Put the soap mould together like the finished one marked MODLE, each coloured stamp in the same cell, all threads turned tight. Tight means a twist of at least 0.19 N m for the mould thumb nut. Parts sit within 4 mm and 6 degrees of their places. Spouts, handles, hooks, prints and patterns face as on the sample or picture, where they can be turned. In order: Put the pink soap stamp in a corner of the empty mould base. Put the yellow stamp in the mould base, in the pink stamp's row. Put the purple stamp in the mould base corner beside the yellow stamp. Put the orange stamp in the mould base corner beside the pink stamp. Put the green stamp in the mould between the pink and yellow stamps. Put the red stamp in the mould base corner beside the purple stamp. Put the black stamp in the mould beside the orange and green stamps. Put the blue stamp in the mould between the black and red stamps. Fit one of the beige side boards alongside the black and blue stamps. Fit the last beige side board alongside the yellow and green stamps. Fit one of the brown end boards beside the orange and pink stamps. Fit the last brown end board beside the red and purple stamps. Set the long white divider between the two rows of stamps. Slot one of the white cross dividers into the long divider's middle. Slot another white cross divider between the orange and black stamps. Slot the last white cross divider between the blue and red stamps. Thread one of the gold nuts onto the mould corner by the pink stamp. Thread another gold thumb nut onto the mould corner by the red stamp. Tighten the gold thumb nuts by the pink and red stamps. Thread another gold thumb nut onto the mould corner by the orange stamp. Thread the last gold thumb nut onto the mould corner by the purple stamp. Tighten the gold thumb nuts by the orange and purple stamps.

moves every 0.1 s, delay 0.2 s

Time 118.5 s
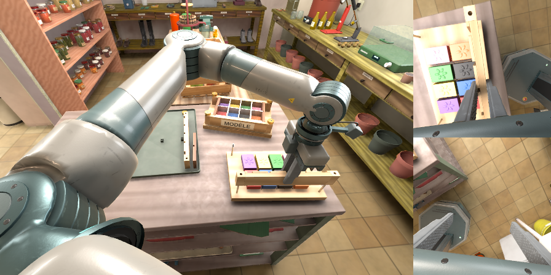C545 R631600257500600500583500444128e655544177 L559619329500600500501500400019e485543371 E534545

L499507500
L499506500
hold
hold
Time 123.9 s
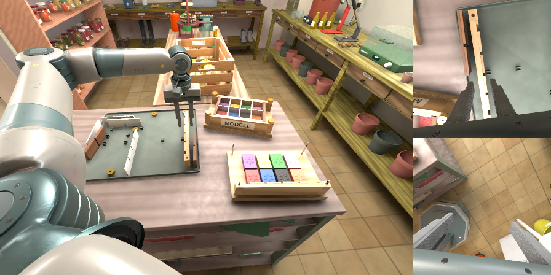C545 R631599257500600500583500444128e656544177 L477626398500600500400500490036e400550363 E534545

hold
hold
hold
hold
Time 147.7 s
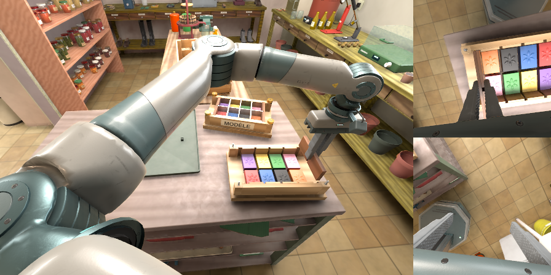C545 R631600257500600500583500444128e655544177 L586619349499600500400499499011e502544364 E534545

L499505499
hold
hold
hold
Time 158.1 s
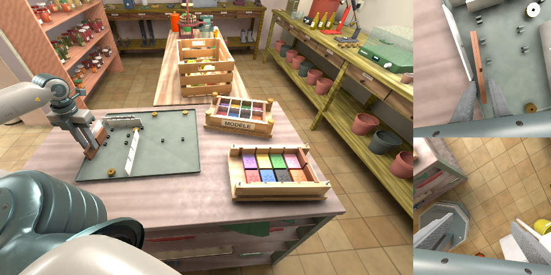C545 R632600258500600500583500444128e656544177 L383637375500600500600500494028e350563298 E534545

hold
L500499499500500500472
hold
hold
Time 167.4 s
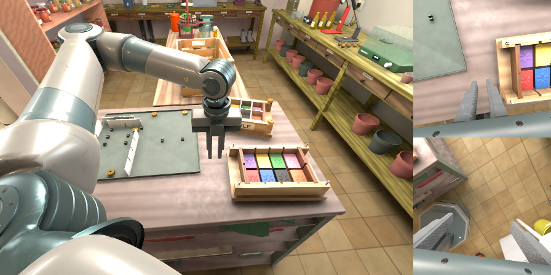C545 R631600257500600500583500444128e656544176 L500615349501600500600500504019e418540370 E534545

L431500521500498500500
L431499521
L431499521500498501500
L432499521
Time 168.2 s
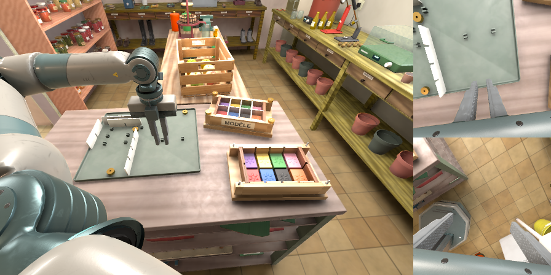C545 R632599257500600500583500444128e656544177 L456613364501600499600499507019e373549342 E534545

L432501521
L437510519
L445520517
L463531511
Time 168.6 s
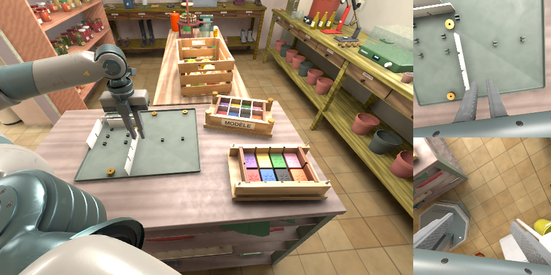C545 R632599258500600500583500444128e656544177 L433614371500600500600500509019e362553326 E534545

L480535506500499501500
L493530501
L498521500
L500511499501500500500
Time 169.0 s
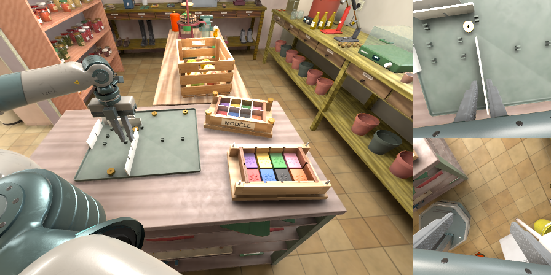C545 R632599258500600500583500444128e656544177 L424625374500600499600500510019e359554321 E534545

hold
L500501498
hold
hold
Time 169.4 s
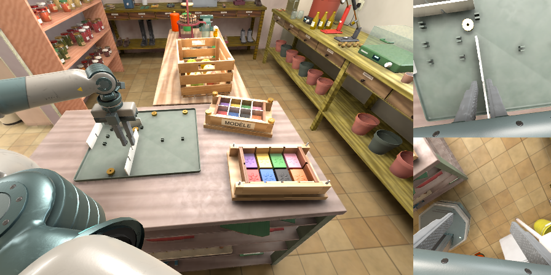C545 R632599258500600500583500444128e656544177 L424628374500600500600500510019e358554320 E534545

hold
hold
L500499499
L501499499
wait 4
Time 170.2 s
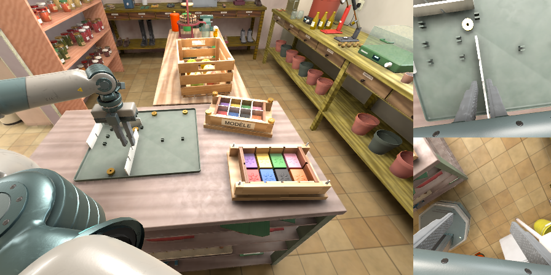C545 R632599258500600500583500444128e656544177 L424628374500600500600500510019e358554321 E534545

L501504498
L501510498e502504501
L501519498
L500523500
L500522499
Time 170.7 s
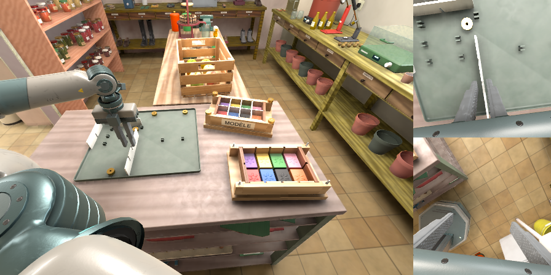C545 R632599258500600500583500444128e656544177 L424631374500600500600500510019e359555321 E534545

L500516499
L500508499
L500503499
hold
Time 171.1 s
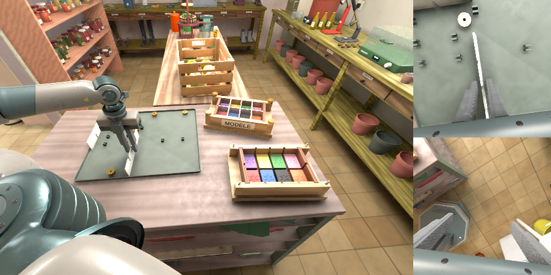C545 R632600258500600500583500444128e656544177 L425638374500600500600500510019e359556322 E534545

L500500499500500500480
hold
hold
hold
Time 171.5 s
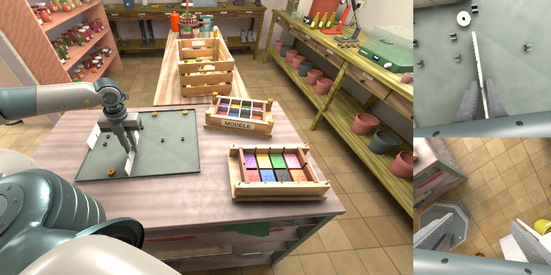C545 R632600258500600500583500444128e656544177 L425639374500600500600500510003e359556322 E534545

hold
hold
L500492499
L500484499
L500467499
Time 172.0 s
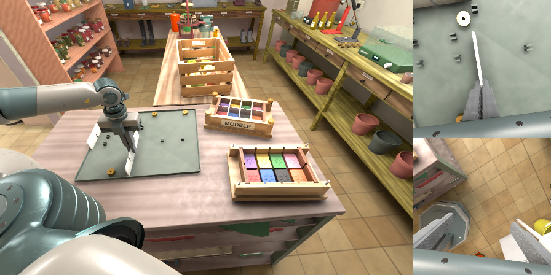C545 R632600258500600500583500444128e656544177 L425638374500600500600500510003e359556322 E534545

L501453499500501500500
L508444497500504500500
L519444495500508500500
L533455492500513500500
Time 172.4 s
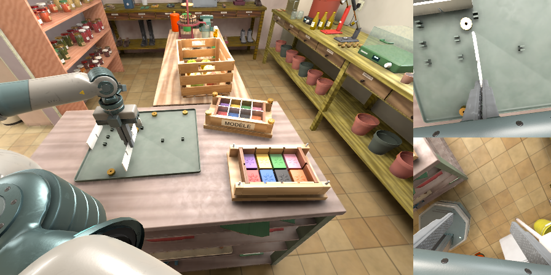C545 R632600258500600500583500444128e656544177 L426623373500600500600500508003e359555321 E534545

L546467491500517500500
L557480488500520500500
L565489487500522500500
L570494486499523500500
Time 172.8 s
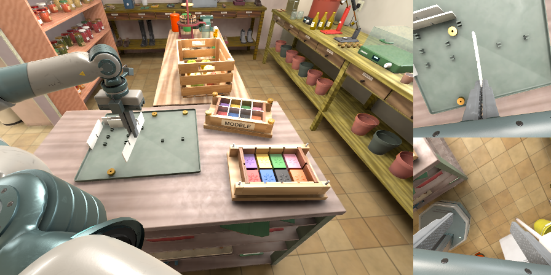C545 R632600258500600500583500444128e656544177 L438613371500600500600500492003e364552330 E534545

L571498486499524500500e548482552
L571499486500524499500
L570499485500524499500
L570498485500525499500
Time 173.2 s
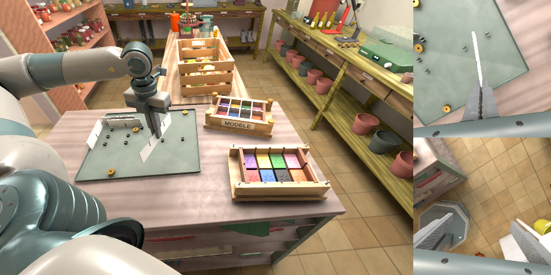C545 R632600257500600500583500444128e656544177 L461612367499600500594501465003e379547347 E534545

L570499485500525499500
L570499486500525499500
L570499486500525499500e573489536
L570499485500525499500e574488531
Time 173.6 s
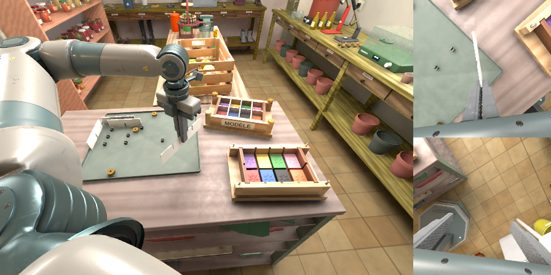C545 R631600257500600500583500444128e656544177 L484612363499600500580501440003e400542362 E534545

L570499486500525499500
L570499486500524499500
L570498486500524499500
L569499486500524500500
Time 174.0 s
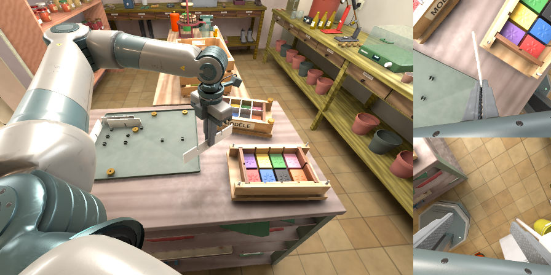C545 R631599257500600500583500444128e656544177 L508611358500600500560500420003e424538372 E534545

L569499486500525500500e576498509
L570499486500524499500e575497504
L570499486500523499500
L568501486500522499500
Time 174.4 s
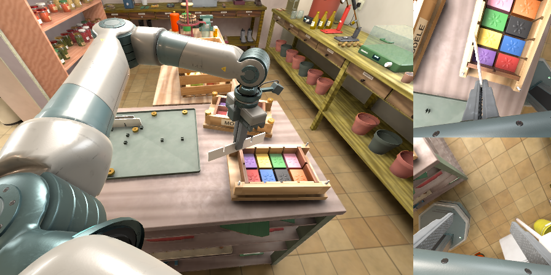C545 R631600257500600500583500444128e655544177 L531612354499600500535500407003e450538376 E534545

L565503487500520499500
L553506489501517499500
L538508492501515498500
L522509495501511498500
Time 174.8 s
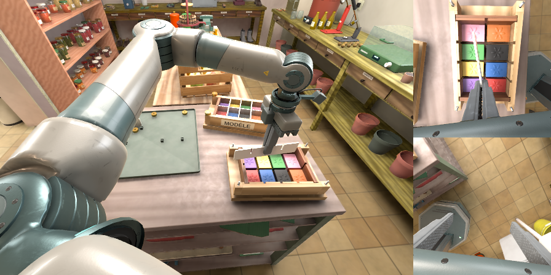C545 R631600257500600500583500444128e655544177 L553613350499600500512500401003e472538374 E534545

L511509498500508499500
L504506499
hold
hold
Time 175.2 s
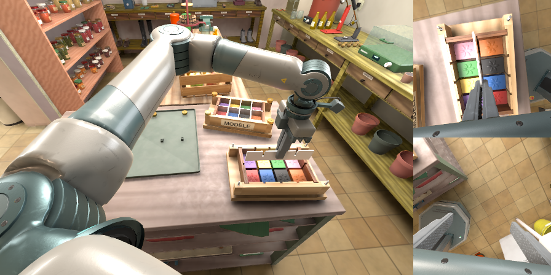C545 R631600257500600500583500444128e655544177 L559616349500600500502500400003e478541373 E534545

hold
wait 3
L498499500
L497499501
hold
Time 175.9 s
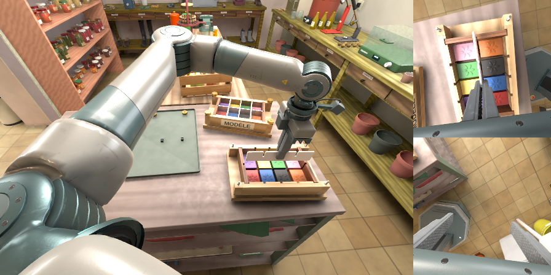C545 R631600257500600500583500444128e655544177 L559616349500600500501500400003e478541373 E534545

hold
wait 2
L498504499
L497508498
L497512498
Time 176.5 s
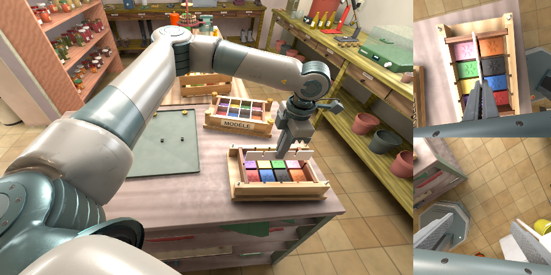C545 R631600257500600500583500444128e655544177 L559616349500600500501500400003e477541373 E534545

L497512499
L497511499
L498509500
hold
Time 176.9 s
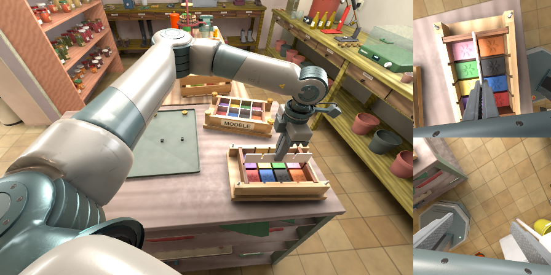C545 R631600257500600500583500444128e655544177 L558620349500600500501500400003e477544373 E534545

hold
hold
hold
L499503499
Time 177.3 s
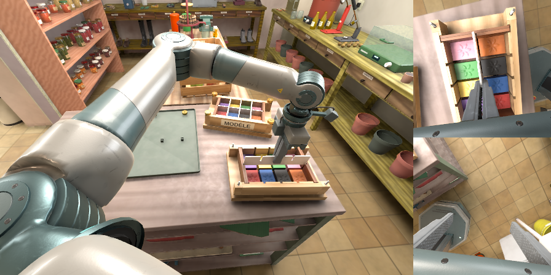C545 R631600257500600500583500444128e655544177 L558622349500600500501500400003e477544373 E534545

L499507499
L499512499
L498513500e501505500
L498513500
L498510500
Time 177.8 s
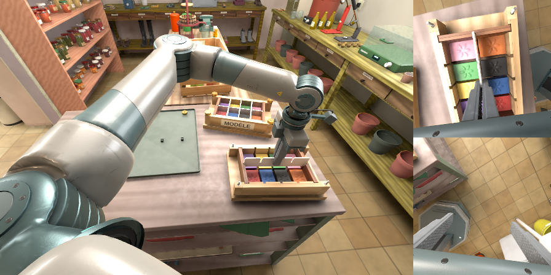C545 R631600257500600500583500444128e655544177 L558626349500600500501500400003e478546373 E534545

L499508499
L499507500
hold
hold
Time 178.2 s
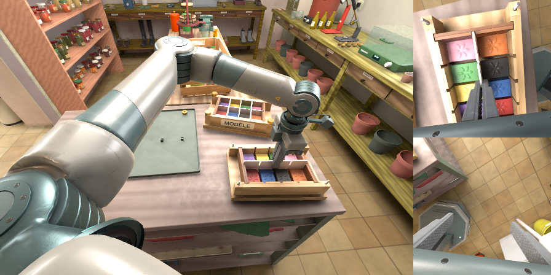C545 R631599257500600500583500444128e655544177 L558629349500600500501500400003e478547373 E534545

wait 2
L499502499
L499506499
L499509499
L498508500
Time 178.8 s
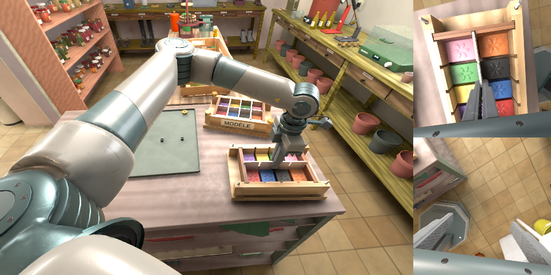C545 R631599257500600500583500444128e655544177 L558630349500600500501500400003e478548373 E534545

L498505500
hold
hold
hold
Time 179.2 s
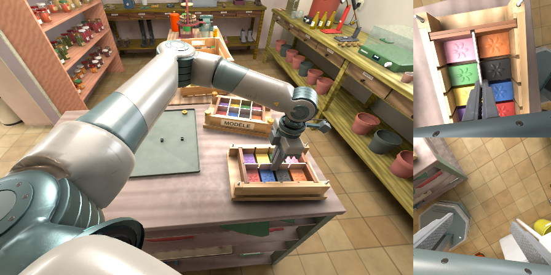C545 R631599257500600500583500444128e655544177 L558632349500600500501500400003e478549373 E534545

hold
L499501500500500500510
hold
hold
hold
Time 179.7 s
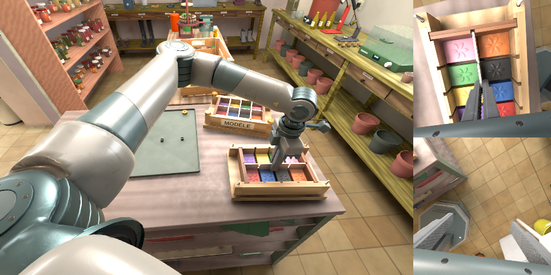C545 R631599257500600500583500444128e655544177 L558632349500600500501500400013e478550373 E534545

L499498499
L499492499
L497484500500499500500
L490471502500497500500
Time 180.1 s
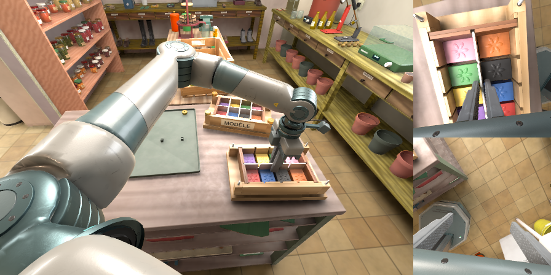C545 R631599257500600500583500444128e655544177 L558632349500600500501500400013e478549373 E534545

L479462505500494500500
L462462509500490500500
L446469512500487500500
L434481515500484500500
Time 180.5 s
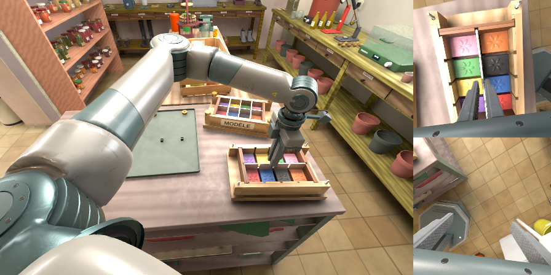C545 R631600257500600500583500444128e655544177 L551621351500600500509501400013e472544374 E534545

L429489516500483500507e429493504
L428495517499482500500e427497500
L428498517499482500500e425500496
L428500517499482501500e425503492
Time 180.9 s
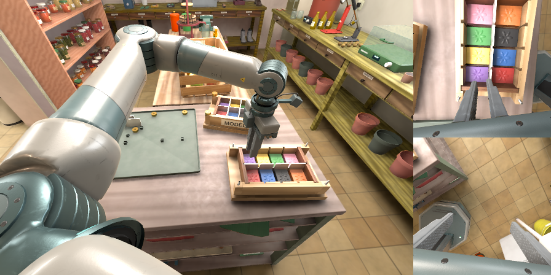C545 R631600257500600500583500444128e655544176 L528617356501600500528500404020e449541376 E534545

L427500517500482501500e427503487
L427499517500482501500
L428499517500481501500
L428499517500481501500
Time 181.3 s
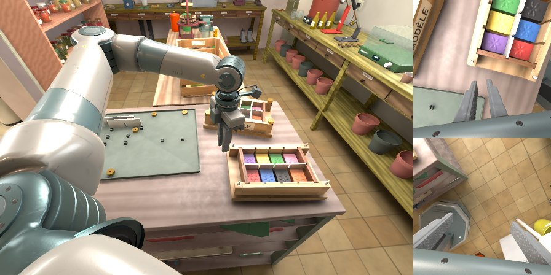C545 R631600257500600500583500444128e655544176 L508617361500600500545500411020e424541372 E534545

L428500517500481501500
L428499517500482500500
L428499516500482500500
L428499516500482500500e438509458
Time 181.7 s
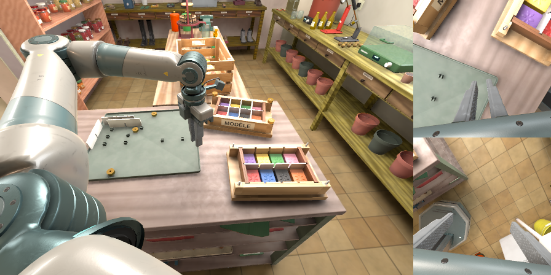C545 R631599257500600500583500444128e656544177 L484617367500600500563500422020e400545362 E534545

L428500517500481501500e444508457
L428500517500481501500e449508456
L428500517500481501500
L428499516500482501500
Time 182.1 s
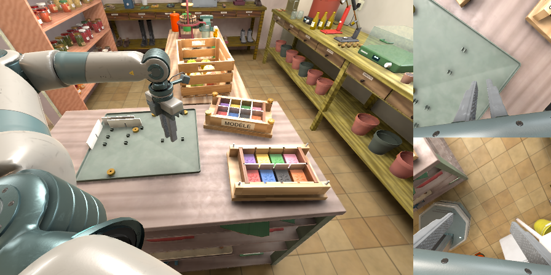C545 R631600257500600500583500444128e656544177 L461617373501600500578499438020e379548348 E534545

L428499517501482501500
L428499517501482501500
L429499517501481501500
L429499516500481501500
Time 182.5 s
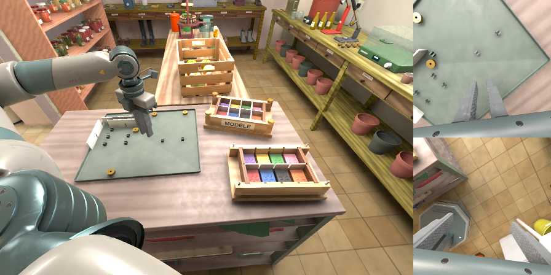C545 R632600257500600500583500444128e656544177 L437618379500600500589500455020e366552332 E534545

L428499516500481501500e480510466
L428499516500482500500
L428499517501482500500
L429499517501482501500
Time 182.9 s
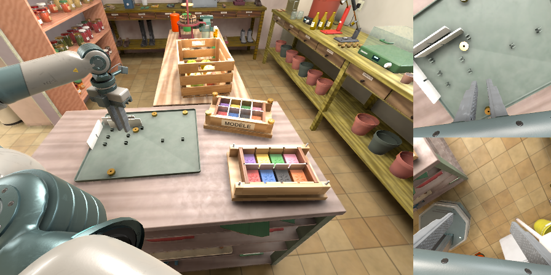C545 R632600258500600500583500444128e656544177 L411617385501600499598499478020e358555320 E534545

L429501517501482501500e492506482
L431506516500483501500
L436513515500484501500
L449521512500487501500
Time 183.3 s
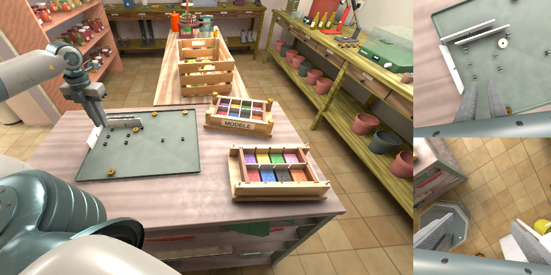C545 R632600258500600500583500444128e656544177 L390618390501600500600499496020e355557313 E534545

L464527508501490501500
L479525504501494501500
L490520501
L497511500
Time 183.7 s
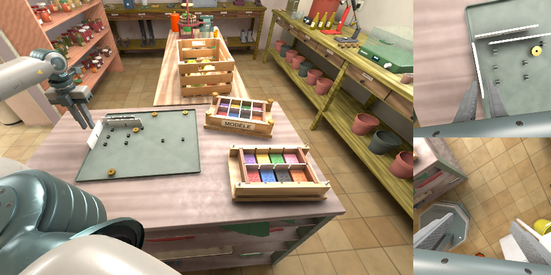C545 R632600258500600500583500444128e656544177 L376626393501600499600499509020e355558312 E534545

hold
hold
hold
hold
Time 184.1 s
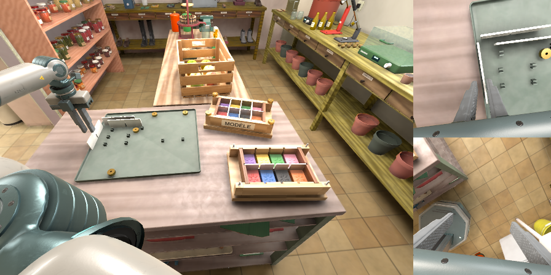C545 R632600258500600500583500444128e656544177 L376629394500600500600500510020e354557312 E534545

hold
hold
L502498498
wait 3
L501504499
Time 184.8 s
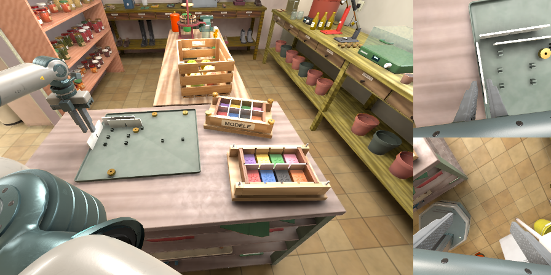C545 R632600258500600500583500444128e656544177 L376629394500600500600500510020e354557311 E534545

L502510498e501504502
L502518498
L502522499
L500521499
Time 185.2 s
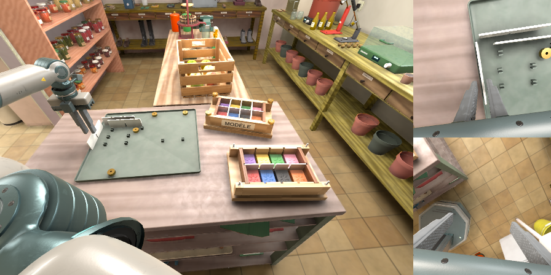C545 R632600258500600500583500444128e656544177 L376632393500600500600500510020e354558312 E534545

L500516499
L500509499
hold
hold
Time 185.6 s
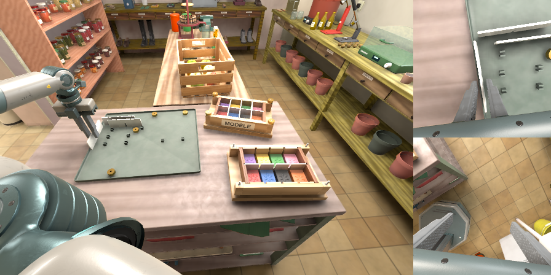C545 R632600258500600500583500444128e656544177 L377638393500600500600500510020e355558312 E534545

L500499499500500500480
hold
hold
hold
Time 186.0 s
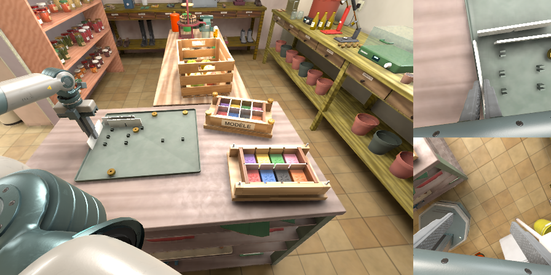C545 R632600258500600500583500444128e656544177 L376639393500600500600500510003e355558312 E534545

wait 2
L500492499
L500484499
L500468499
L502454498e499502497
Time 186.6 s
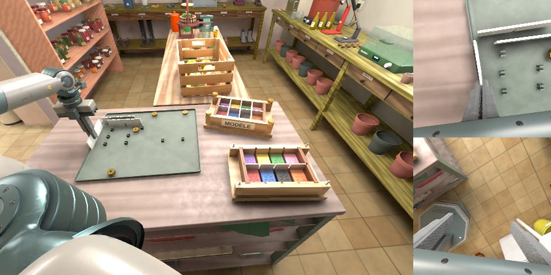C545 R632600258500600500583500444128e656544177 L377637393500600500600500510003e355558312 E534545

L510444496
L522442492
L539452488
L554466484
